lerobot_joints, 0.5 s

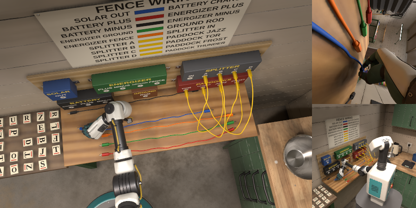R joints 45 8 52 71 -106 -158, 568 -98 23, 45 71 -54, -85 53 0, 0, tips 16 38 124, 15 61 126, 7 45 63, -10 42 57, -21 41 51. Torso joints 428. Base. Camera 244 -339 1293, 26 -8 -96, -29 -96 0
{"j1.pos": 45.3, "j2.pos": 8.0, "j3.pos": 51.9, "j4.pos": 70.9, "j5.pos": -106.3, "j6.pos": -158.4, "grip.pos": 0, "thumb_x.pos": 16.4, "thumb_y.pos": 37.8, "thumb_z.pos": 124.0, "index_x.pos": 15.2, "index_y.pos": 61.2, "index_z.pos": 125.8, "middle_x.pos": 6.7, "middle_y.pos": 44.6, "middle_z.pos": 63.4, "ring_x.pos": -10.2, "ring_y.pos": 41.7, "ring_z.pos": 57.0, "little_x.pos": -21.4, "little_y.pos": 41.0, "little_z.pos": 51.5, "t1.pos": 428.4, "forward.pos": 0.0, "left.pos": 0.0, "turn_left.pos": 0.0}

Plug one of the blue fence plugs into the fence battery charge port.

{"j1.pos": 39.0, "j2.pos": 9.1, "j3.pos": 76.5, "j4.pos": 82.7, "j5.pos": -100.7, "j6.pos": -131.7, "grip.pos": 0, "thumb_x.pos": 14.7, "thumb_y.pos": 50.3, "thumb_z.pos": 119.5, "index_x.pos": 18.3, "index_y.pos": 44.8, "index_z.pos": 120.1, "middle_x.pos": 6.7, "middle_y.pos": 44.7, "middle_z.pos": 63.4, "ring_x.pos": -10.1, "ring_y.pos": 42.6, "ring_z.pos": 56.0, "little_x.pos": -21.1, "little_y.pos": 41.3, "little_z.pos": 51.1, "t1.pos": 428.5, "forward.pos": -0.1, "left.pos": 0.1, "turn_left.pos": 0.0}
